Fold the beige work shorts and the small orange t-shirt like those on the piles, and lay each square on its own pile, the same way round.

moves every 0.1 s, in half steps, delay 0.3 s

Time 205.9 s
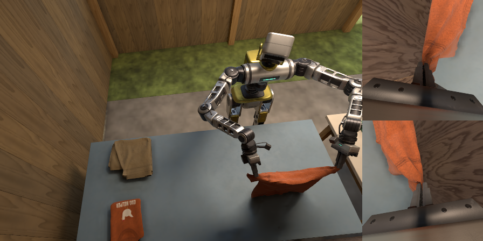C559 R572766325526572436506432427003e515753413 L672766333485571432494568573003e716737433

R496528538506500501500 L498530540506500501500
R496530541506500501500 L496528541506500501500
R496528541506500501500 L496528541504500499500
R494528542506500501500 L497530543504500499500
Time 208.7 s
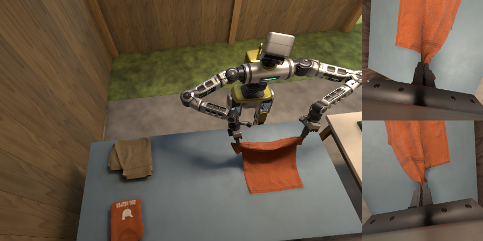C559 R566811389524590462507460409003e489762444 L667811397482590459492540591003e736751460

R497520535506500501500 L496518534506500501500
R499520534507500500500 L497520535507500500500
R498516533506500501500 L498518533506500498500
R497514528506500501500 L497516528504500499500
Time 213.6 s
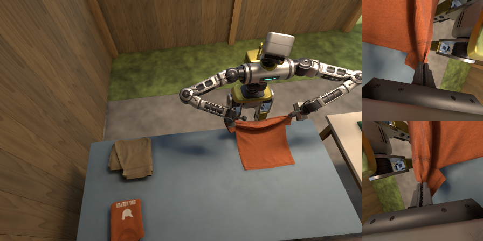C559 R562824436518593531508530405003e488761449 L663823444477593528492469595003e737754462

R499550503494500499500 L499550503494500499500
R499544503494500499500 L501546502493500500500
R500540500493500500500 L500542500493500500500
R502538499490500499500 L499538498492500498500e495512492
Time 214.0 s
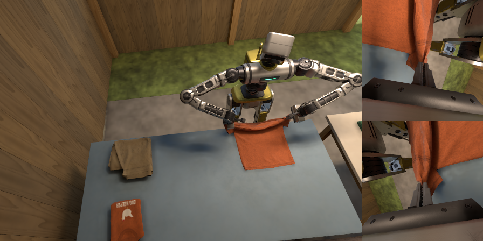C559 R562834437518594529508528404003e488765449 L663834446477594526492472596003e736758462

R500536500492500498500 L500536500490500499500e496506493
R499534498492500498500 L500534500490500499500e496512498
R499534498490500499500 L502534499492500498500e497516499
R502532499492500498500 L501532497493500500500
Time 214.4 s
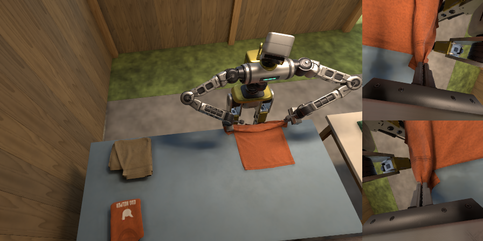C559 R562842437518595524509523403003e489767449 L663842446477595521492476597003e735761461

R501528497493500500500 L499528498493500500500
R500516500 L500516500
R500504500
R500500500
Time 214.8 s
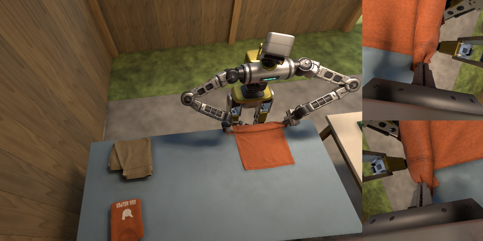C559 R562851437520597517509516402003e489770450 L663851446478596514492483598003e735764460

hold
R500500500499500498533 L500500500500500500532
hold
hold
R500498500
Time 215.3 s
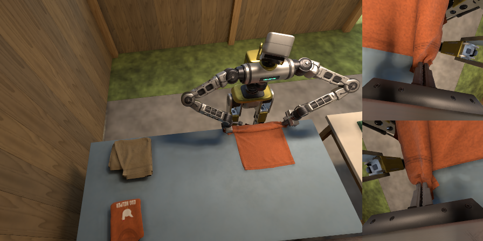C559 R562853437519597516509514401003e489771450 L663853446478597513492485599003e734765460

hold
L500498500
R500498500 L500496500
R499492498497502502500 L501492497496500498500
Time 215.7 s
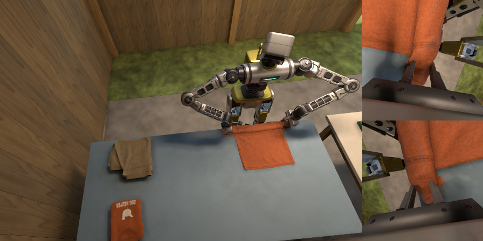C559 R562853437520597515509514401036e489770450 L663853446478597513492485599035e734765460

R498486497493502504500 L502486496492498496500
R499474496491502504500 L502474496489496495500
R498464494488504503500 L503464493488498493500
R497460492488504503500 L503460493487498492500
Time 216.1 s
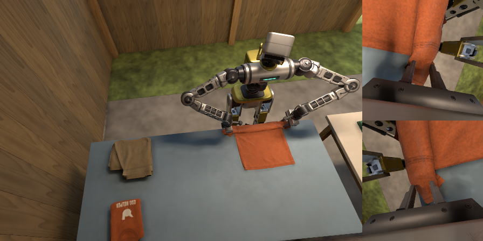C559 R562852437519597514508513401036e489770451 L663852446479597512492486599035e734765461

R499460491489504505500 L502460492490496492500
R500466488491510504500 L502466489492490496500
R502474484495516503500 L503472486495484496500
R505476478498522501500 L500476478498478497500
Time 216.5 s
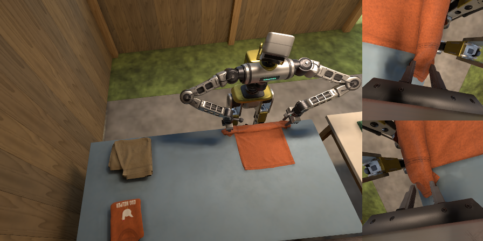C559 R562845435517598505506505400036e487767452 L663845444483599502489496599035e736763463

R508476473500526500500 L497478471500474500500
R511478466500528500500 L496478462500472500500
R516480458500528500500 L498480456500472500500e492486474
R518482450500528500500 L498482449500472500500e491488472
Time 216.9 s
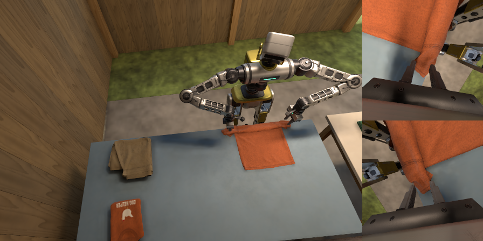C559 R562838432514599499494500400036e487765452 L664838441487599497477500597035e736761463

R520482446500528500500 L496482443500472500500
R520482444500528500500 L497484440500472500500
R519484442500528500500 L495484438500472500500
R521488441500528500500 L495486438500472500500
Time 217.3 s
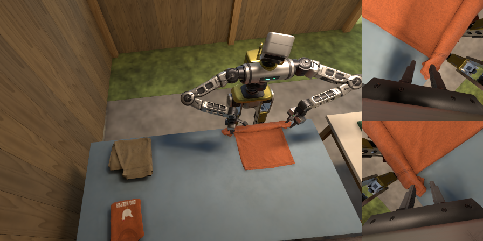C559 R565834423514599496473500404036e490768447 L663833431488599494457500590035e735759459

R522490442500528500500e527510461 L497490440498472501500
R521492445500530500500 L496492443498470501500
R518494447498530501500 L495494446500470500500
R516498451497528499500 L496498450500472500500
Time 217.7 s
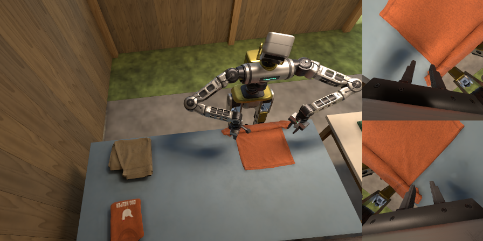C559 R569830410513599494452500412036e495771439 L662830418489599492438500579035e731758452

R515502454496528498500 L495502453496472501500e484498475
R516506456496528498500 L496506457496472501500
R517508457496528498500 L496508457496472501500
R516510458496528498500 L496512457496472501500
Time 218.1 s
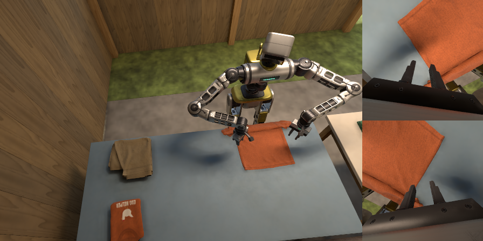C559 R573829398511599491434500425036e501774431 L661829406491599489422500563035e727759445

R516514458496528498500 L496514457496472501500
R516518458496526498500 L497516459497474502500
R515520461496526498500 L496518462497474502500
R515520461497526499500 L496520462496474501500
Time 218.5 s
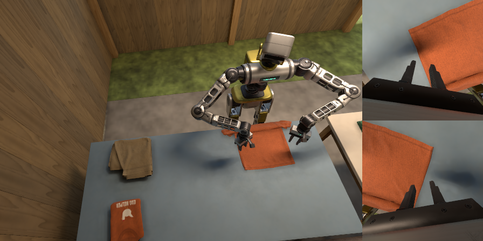C559 R577830390510599486421500439036e506777427 L660830397493599485412501547035e724760440

R514522462497526499500 L495524463496474501500
R514524462496526498500 L496526464497474502500
R515526464494524499500 L496526464496476501500
R514528467496524498500 L497528466496476501500
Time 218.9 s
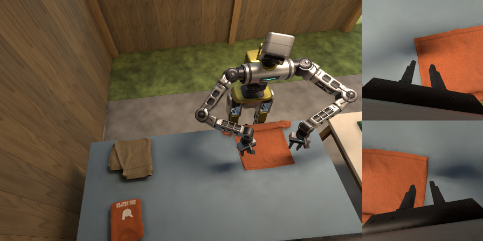C559 R580835380508598482409500459036e512781423 L659835387496598481403501525035e719763436

R512530468496524498500 L496528469496476501500
R512530468497522499500 L497528471497478502500
R512528471497520499500 L497528473497480502500
R508516483497512499500 L498518482497488499500
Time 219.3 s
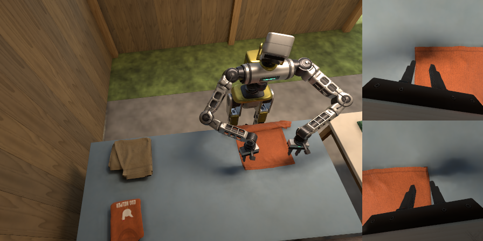C559 R583841372505597478403500478036e519784421 L658841379499597478400501506035e714767433

hold
hold
R500500500500500500500
hold
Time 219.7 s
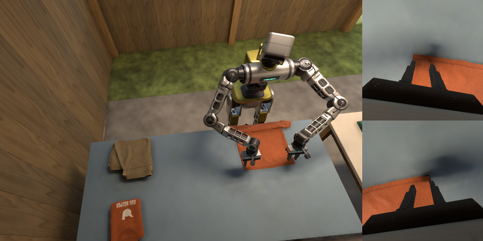C559 R586846366502597476400500492036e525787419 L657846374502597476400500492035e709771430

hold
R503508501 L500508500
R504518499 L500518500
R506526501 L500526500501500502500
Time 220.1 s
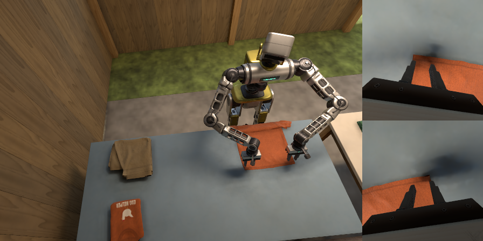C559 R586846366502597476400500492036e525787419 L657846374502597475400500492035e709771430

R506528501 L498528501
R506526501 L498528501e491508497
R506522501 L500522500
R503512501 L500510500
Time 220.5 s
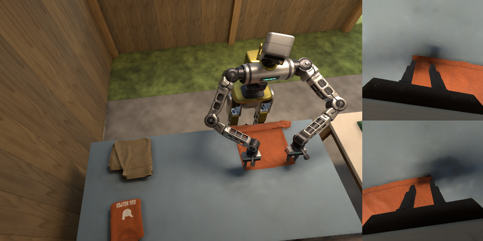C559 R586850366502597476400500492036e526789419 L657850374502597476400500492035e709773430

R500504500 L501504502
R500500500
hold
hold
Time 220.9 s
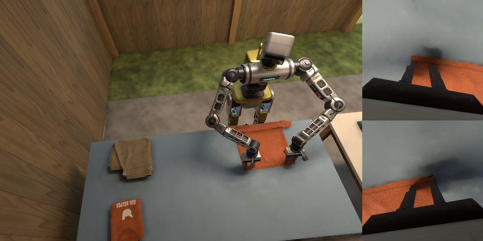C559 R588854366502597476400500492036e528790420 L657854374502597476400500492035e707774430

R500502500 L500502500
hold
L499504498
R500502500
hold
R500502500 L500502500
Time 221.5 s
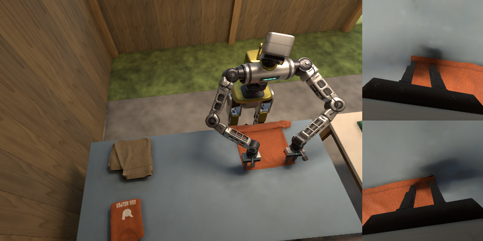C559 R587855366502597476400500492036e528790420 L657855374502597476400500492035e707774430

hold
hold
hold
hold
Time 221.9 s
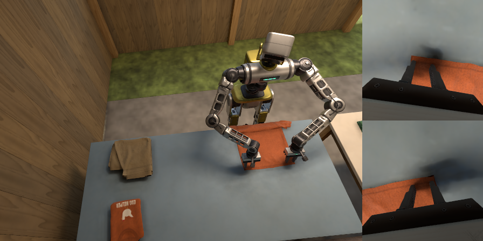C559 R587855366502597476400500492036e528791420 L657855374502597476400500492035e707775430

R502502499500500500490 L500500500500500500490
R502502499500500500490 L500502500500500500490
R500502500500500500497 L501504497500500500497
R499504498
R499504498502500499497
R500504500 L500504500
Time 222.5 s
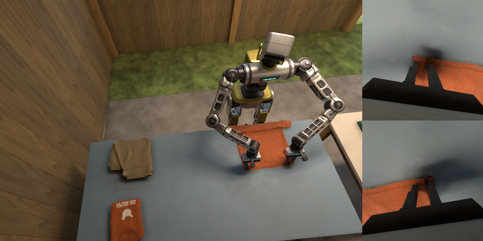C559 R588855366502597476400500492026e528791420 L657855374502597476400500492025e707775430

hold
hold
hold
hold
